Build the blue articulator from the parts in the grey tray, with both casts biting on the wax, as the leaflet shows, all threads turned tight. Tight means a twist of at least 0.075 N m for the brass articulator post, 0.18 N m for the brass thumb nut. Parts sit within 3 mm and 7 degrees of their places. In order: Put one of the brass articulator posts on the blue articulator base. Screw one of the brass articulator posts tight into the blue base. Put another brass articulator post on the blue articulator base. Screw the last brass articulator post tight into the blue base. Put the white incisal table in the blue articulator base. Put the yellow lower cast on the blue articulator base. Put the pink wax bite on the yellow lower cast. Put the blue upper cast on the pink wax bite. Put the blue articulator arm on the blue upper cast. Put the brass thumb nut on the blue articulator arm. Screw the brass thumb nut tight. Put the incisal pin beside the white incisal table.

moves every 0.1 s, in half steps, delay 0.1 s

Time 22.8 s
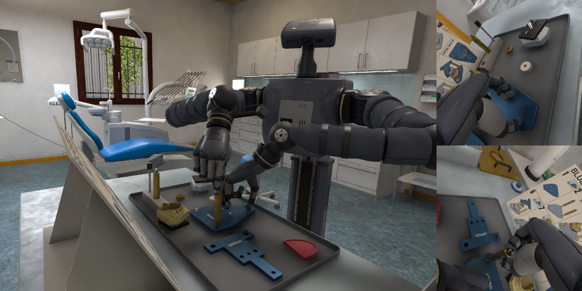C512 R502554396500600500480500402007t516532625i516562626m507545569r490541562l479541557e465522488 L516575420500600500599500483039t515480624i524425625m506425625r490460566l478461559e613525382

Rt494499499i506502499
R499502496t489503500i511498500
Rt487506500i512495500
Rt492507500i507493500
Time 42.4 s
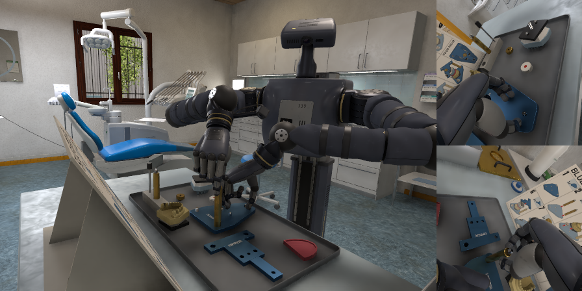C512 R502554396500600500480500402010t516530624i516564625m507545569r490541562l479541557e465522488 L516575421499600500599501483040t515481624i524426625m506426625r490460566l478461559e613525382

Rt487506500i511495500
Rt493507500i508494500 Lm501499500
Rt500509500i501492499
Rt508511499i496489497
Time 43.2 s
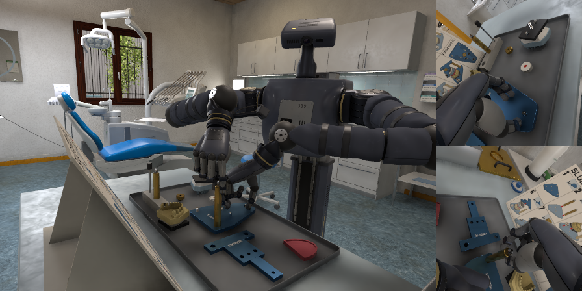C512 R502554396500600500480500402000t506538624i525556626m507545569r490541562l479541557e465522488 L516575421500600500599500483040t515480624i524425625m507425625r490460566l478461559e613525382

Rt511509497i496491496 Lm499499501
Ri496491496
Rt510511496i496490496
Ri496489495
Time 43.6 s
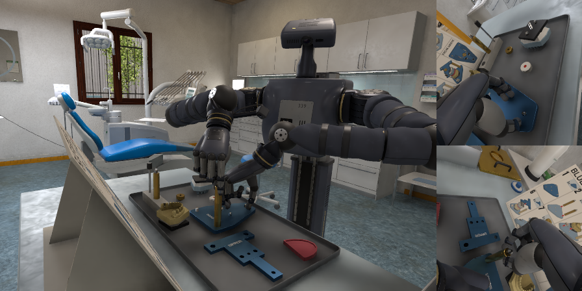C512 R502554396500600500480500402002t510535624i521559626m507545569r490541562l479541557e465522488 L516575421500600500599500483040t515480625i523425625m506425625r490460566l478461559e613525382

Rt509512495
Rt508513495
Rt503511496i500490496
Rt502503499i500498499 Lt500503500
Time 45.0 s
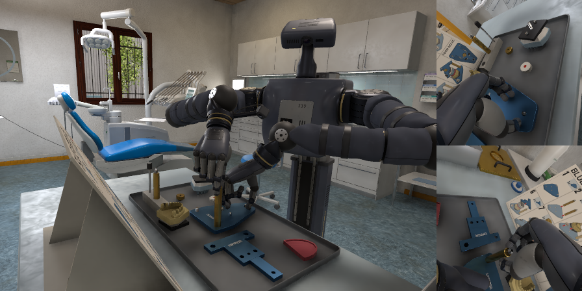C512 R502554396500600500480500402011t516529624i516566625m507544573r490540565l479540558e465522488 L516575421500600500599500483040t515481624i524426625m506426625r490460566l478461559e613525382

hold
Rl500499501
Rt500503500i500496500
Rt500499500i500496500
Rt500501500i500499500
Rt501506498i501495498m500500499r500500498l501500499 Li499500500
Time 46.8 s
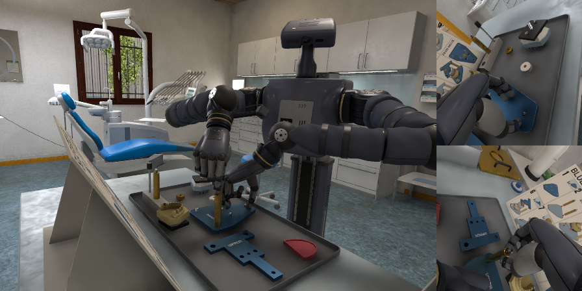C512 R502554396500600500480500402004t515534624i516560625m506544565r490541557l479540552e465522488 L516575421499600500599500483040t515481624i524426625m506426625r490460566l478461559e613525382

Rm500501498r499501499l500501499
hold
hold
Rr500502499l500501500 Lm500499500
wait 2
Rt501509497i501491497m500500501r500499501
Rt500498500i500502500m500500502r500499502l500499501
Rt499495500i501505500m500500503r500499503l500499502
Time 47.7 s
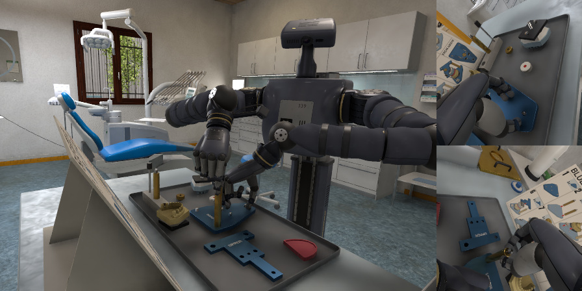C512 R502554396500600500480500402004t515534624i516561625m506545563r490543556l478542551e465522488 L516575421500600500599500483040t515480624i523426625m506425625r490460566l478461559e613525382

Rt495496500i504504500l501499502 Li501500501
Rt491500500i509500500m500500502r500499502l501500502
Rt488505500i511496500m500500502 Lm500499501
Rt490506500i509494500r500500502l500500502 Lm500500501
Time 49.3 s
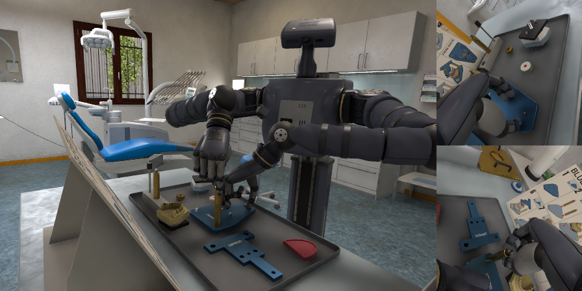C512 R502554396500600500480500402003t511534624i520559626m506545569r490542562l479541556e465522488 L516575421500600500599500483040t515481624i524426625m506426625r490460566l478461559e613525382

R499502498t504500500i497501500
Rt503497500i498504500 Lm500499501
Rt502496500i499505500 Lt499502500
Rt499497500i502503500
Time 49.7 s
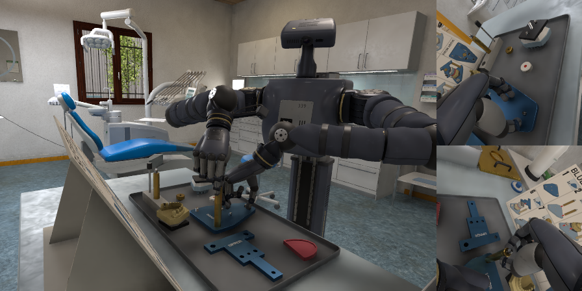C512 R502554396500600500480500402007t516532624i515562626m506545569r490542562l479541556e465522488 L516575421500600500599500483039t515481624i524426625m506426625r490460566l478461559e613525382

Rt492499500i507501500
Rt488503500i511497500
Rt487506500i511494500 Lt499501501i500499500
Rt493508499i506493499
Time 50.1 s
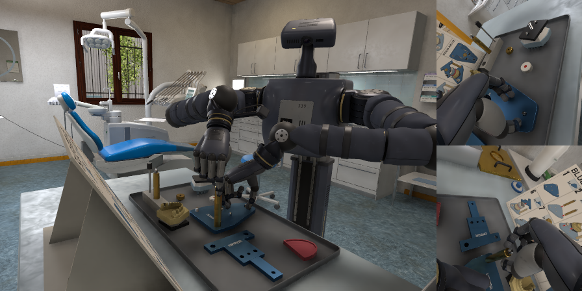C512 R502554396500600500480500402009t509530625i522564626m506545569r490542562l479541556e465522488 L516575421499600500599501483040t515481624i524426625m506426625r490460566l478461559e613525382

Rt502510499i500491498 Lm500498500
Rt509512498i495489497
Rt510511498i494488497
Rt510507499i495492498
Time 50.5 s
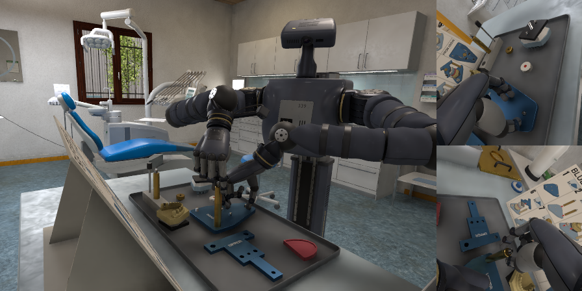C512 R502554396500600500480500402000t504539624i527555625m506545569r490542562l479541556e465522488 L516575421500600500599500483040t515480624i524426625m506425625r490460566l478461559e613525382

Rt511507499i496493497 Li500499500
Rt511507498i496493496
Rt512508497i496492496 Lm500500501
Rt511509496i495491496
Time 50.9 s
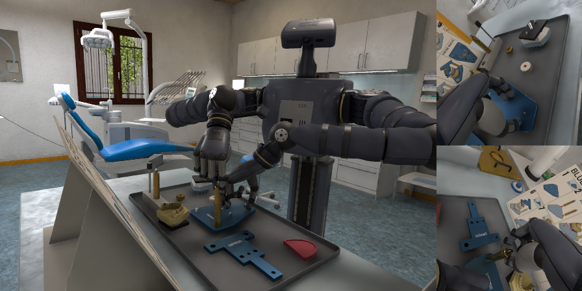C512 R502554396500600500480500402000t506537624i524556625m506545569r490542562l479541556e465522488 L516575421500600500599500483040t515480624i524426625m506425625r490460566l478461559e613525382

Rt511510496
Rt510512496i496489496
Rt510513496
Lt499502500
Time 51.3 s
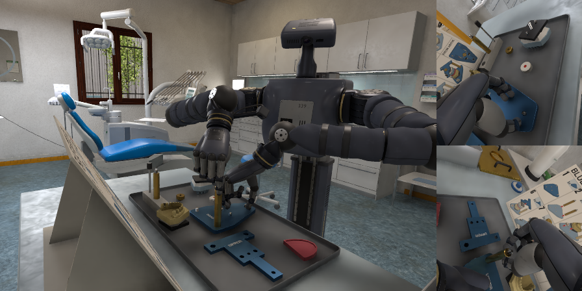C512 R502554396500600500480500402003t511534624i519559626m506545569r490542562l479541556e465522488 L516575421500600500599500483040t515480624i524425625m506425625r490460566l478461559e613525382

Rt504499500i499502500 Lm501500500
Rt501496500i499505500
Rt499496500i500505500
Rt495498499i505503499
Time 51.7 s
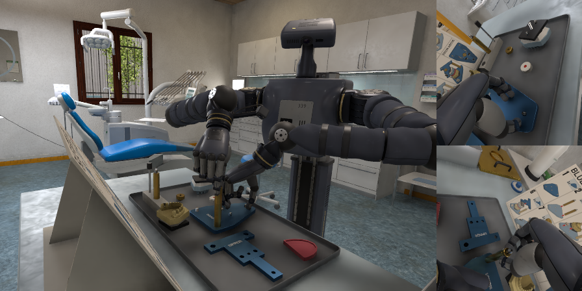C512 R502554396500600500480500402008t516531625i516563626m506545569r490542562l479541556e465522488 L516575421500600500599500483040t515481624i524425625m507426625r490460566l478461559e613525382

Rt490501500i510499500
Rt487505500i512495500 Lt500502501i500500501m500500501
Rt490507500i508493500
Rt498509499i502492499
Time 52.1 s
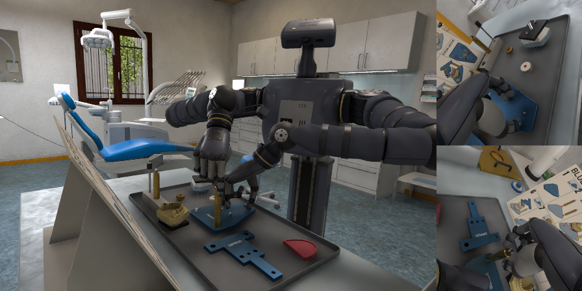C512 R502554396500600500480500402008t507531625i525563626m506545569r490542562l479541556e465522488 L516575421500600500599500483040t515481624i524425625m507426625r490460566l478461559e613525382

Rt506511499i496489498
Rt510512498i494488497 Lt500501501
Rt511507499i495492497 Lm499499501
Li500500499m499499500
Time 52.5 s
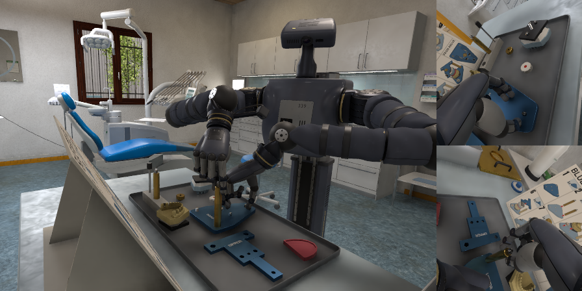C512 R502554396500600500480500402000t505539624i526555625m506545569r490542562l479541556e465522488 L516575421499600500599501483040t515481624i524426626m507426626r490460566l478461559e613525382

Rt511507498i496493496
Rt510508497i496492496
Rt510509496i495491496 Lt500502500m500499500
Rt510510496
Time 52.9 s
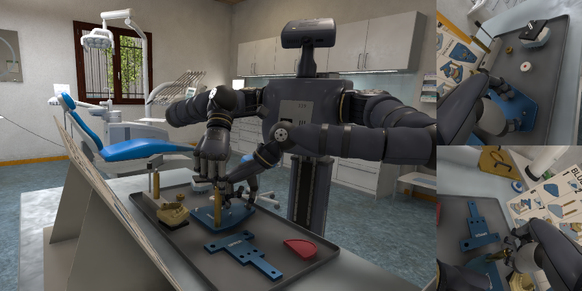C512 R502554396500600500480500402000t509536624i523558625m506545569r490542562l479541556e465522488 L516575421500600500599500483039t515480625i524426625m506426625r490460566l478461559e613525382

Rt510511496i496490496
Rt509513496i497489496
Li500500501
Rt503499500i498501500 Lt500502501
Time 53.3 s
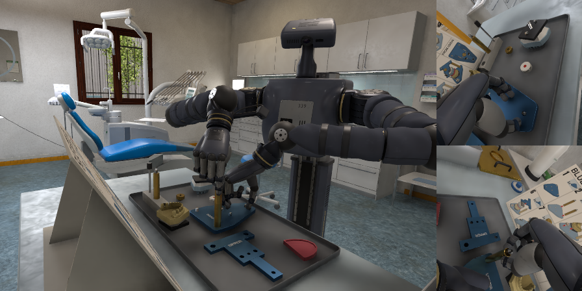C512 R502554396500600500480500402004t515534624i517560625m506545569r490542562l479541556e465522488 L516575421500600500599500483040t515480624i524426625m506426625r490460566l478461559e613525382

Rt501496500i498504500
Ri499505500 Li500499500
Rt497497500i502503500
Rt492500500i508501500
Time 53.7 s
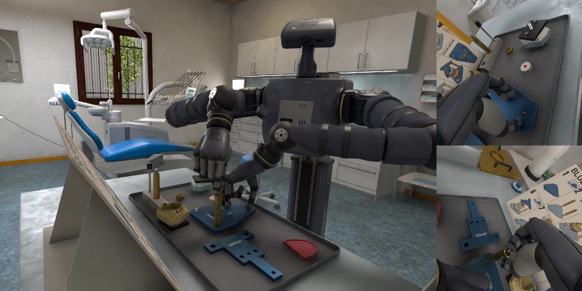C512 R502554396500600500480500402009t516530625i515564625m506545569r490542562l479541556e465522488 L516575421500600500599500483040t515480624i524426625m506425625r490460566l478461559e613525382

Rt488504500i512496500 Lt500503500i500499500
Rt488506500i511494500
Rt495508499i505493499 Lm501500500
Rt503510499i498491498 Lm501500501
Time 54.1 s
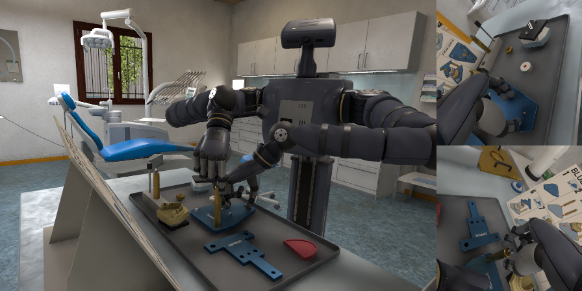C512 R502554396500600500480500402004t503534625i528560626m506545569r490542562l479541556e465522488 L516575421500600500599500483040t515481624i524426625m506425625r490460566l478461559e613525382

Rt509512498i494488497
Rt511508499 Li500498501m500500501
Ri496492498 Lt500502501
Rt510507498i496493497
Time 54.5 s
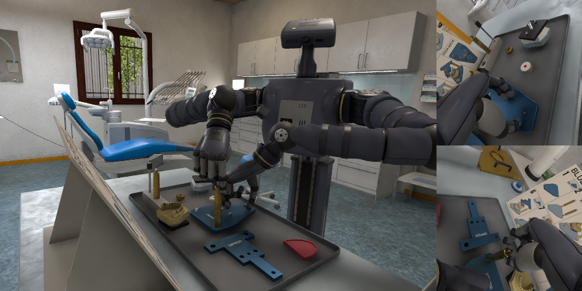C512 R502554396500600500480500402000t505538624i526555626m506545569r490542562l479541556e465522488 L516575421499600500599501483040t515481624i524426625m507426625r490460566l478461559e613525382

Rt510508497
Rt511509497i496492496
Rt511510496i495491495
Rt511511496 Li501497500
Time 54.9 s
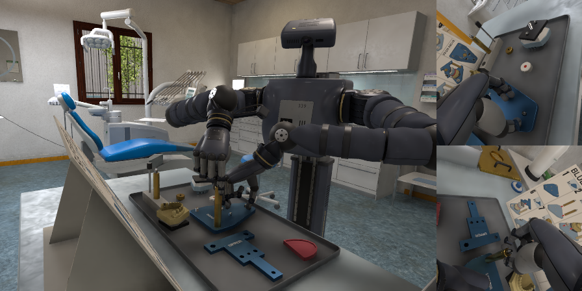C512 R502554396500600500480500402000t509536624i523558626m506545569r490542562l479541556e465522488 L516575421499600500599501483040t515481624i524426626m507426626r490460566l478461559e613525382

Ri496489496
R498502499501502502500t510512496
Rt507499500i497501500
Rt507497500i498504500 Li500499500
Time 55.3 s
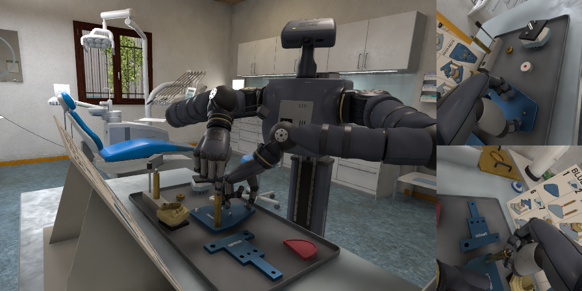C512 R502555396499600500480500402003t510534624i517559625m506545569r490542562l479541556e465522488 L516575421500600500599500483041t515481624i524424626m507426625r490460566l478461559e613525382

Rt506495500i498506500
Rt501497500i501504500 Li499500500m499500500
Rt494499500i506501500
Rt488503500i510497500
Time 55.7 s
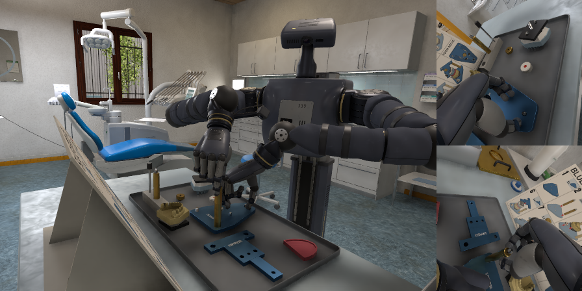C512 R502555396499600500480500402010t516530624i516565625m506545569r490542562l479541556e465522488 L516575421500600500599500483041t515481624i524424626m506426625r490460566l478461559e613525382

Rt487506500i511494500 Li500501500
Rt492507500i507493500
Rt500509500i501492499
Rt507511498i495489497 Lm501500500
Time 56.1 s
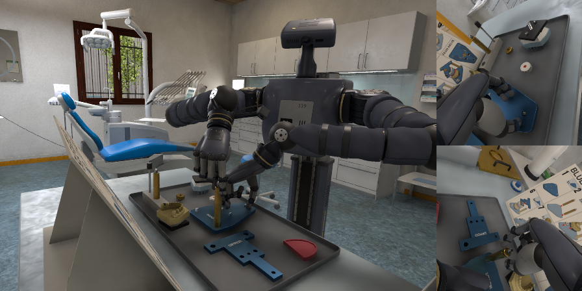C512 R502555396499600500479500402003t503534624i528560626m506545569r490542562l479541556e465522488 L516575421500600500599500483040t515481624i524424625m506426625r490460566l478461559e613525382

Rt510512498i494488496 Li500502500
Rt510506499i495492497
Rt510506499
Rt511507498i496492497
Ri496492496
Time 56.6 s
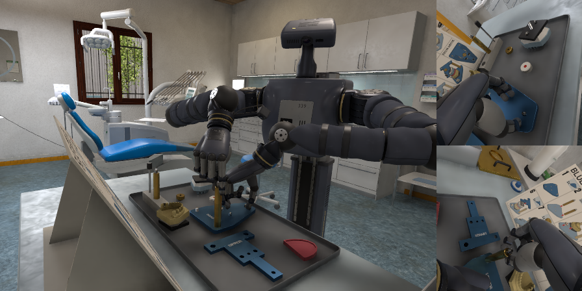C512 R502554396499600500480500402000t505539624i525556625m506545569r490542562l479541556e465522488 L516575421500600500599500483040t515481624i524425626m507426625r490460566l478461559e613525382

Rt512508497i495492496 Lt501502500i499503499
Rt513509497
R497500497500500500500t514509496i496491496
Li500500501
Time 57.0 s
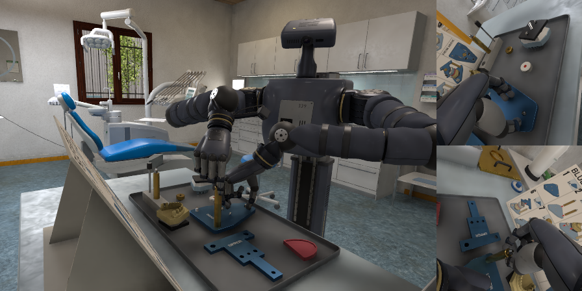C512 R502555396500600500480500402000t505537623i521557625m506545569r490542562l479541556e465522488 L516575421500600500599500483039t515480624i523427625m507425625r490460566l478461559e613525382

Rt515511497 Li500499501m499500501
Rt512497501i497504501
Rt511494501i497507501 Lt500502501i501498500
Ri498506500 Li501497500
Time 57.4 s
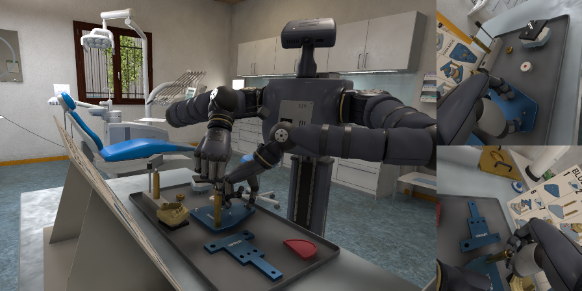C512 R502555396499600500480500402002t507535623i517559625m506545569r490542562l479541556e465522488 L516575421499600500599501483039t515481624i523428625m506426625r490460566l478461559e613525383

Rt499498500i503504500
R499502498t491501500i509500500 Lt501501501
Rt487505500i512496500
Rt489506500i510494500
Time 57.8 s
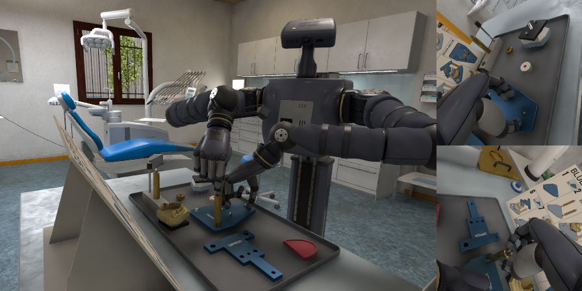C512 R502554396499600500480500402010t512530624i519565626m506545569r490542562l479541556e465522488 L516575421500600500599500483040t515481624i524425625m506426625r490460566l478461559e613525382

Rt496508500i503492499
Rt505510499i497490498 Li500500501
Rt510512498i494487496
Rt511507499i495491498 Li500501500
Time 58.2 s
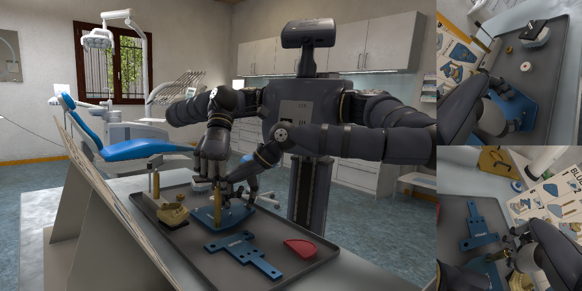C512 R502554396499600500480500402000t504539624i527555625m506545569r490542562l479541556e465522488 L516575421500600500599500483040t515480624i524425625m506426625r490460566l478461559e613525382

hold
Rt511507499i496493497 Li499500500
Rt511508498i495492496 Lm500499500
Rt512509497
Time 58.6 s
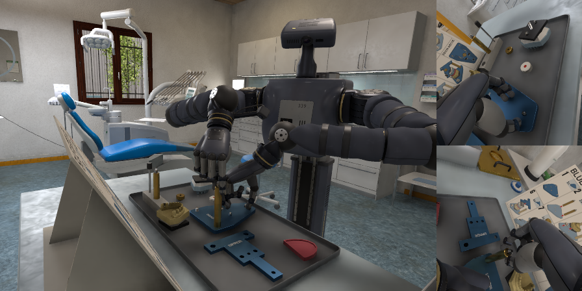C512 R502554396500600500480500402000t505538624i525556626m506545569r490542562l479541556e465522488 L516575421500600500599500483039t515480624i524426625m506426625r490460566l478461559e613525382

Rt513509497i495491496
Rt513510496i496491496
Rt513511496i496490496 Lt501502501
Rt514511496
